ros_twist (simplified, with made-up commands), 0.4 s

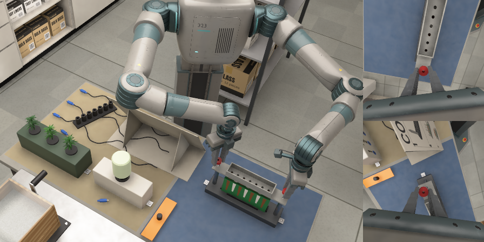R 545 8 199, 0 0 -100, -44 90 0, 29. L 686 250 197, 0 0 -100, -97 22 0, 29. Base. Camera 1429 -275 1414, -66 9 -74, 6 100 7

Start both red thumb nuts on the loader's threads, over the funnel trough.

right_twist: {linear: {x: -0.004, y: 0.007, z: -0.004}, angular: {x: 0.00, y: 0.00, z: 0.02}}
right_gripper: {position: 0.000}
left_twist: {linear: {x: 0.000, y: -0.001, z: -0.001}, angular: {x: 0.00, y: 0.00, z: 0.01}}
left_gripper: {position: 0.019}
cmd_vel: {linear: {x: 0.000, y: 0.000}, angular: {z: 0.000}}
